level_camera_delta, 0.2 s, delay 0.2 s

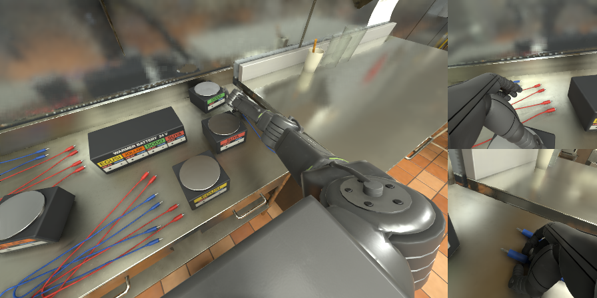R 76 556 711, -28 89 36, 85 5 53, 10, tips 15 23 90, 15 55 91, 6 36 62, -8 34 56, -18 33 50. L -567 343 179, 33 84 43, 77 3 -64, 81, tips 13 10 103, 18 -89 104, 3 -90 105, -11 -90 102, -24 -88 86. Base. Head -30 51. Camera 554, 0 78 62, 100 0 0

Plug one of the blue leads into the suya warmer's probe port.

R500501500500500500494t500505500i500496500m500500500r500500500l500501500 L500500500500500500500 B500500500
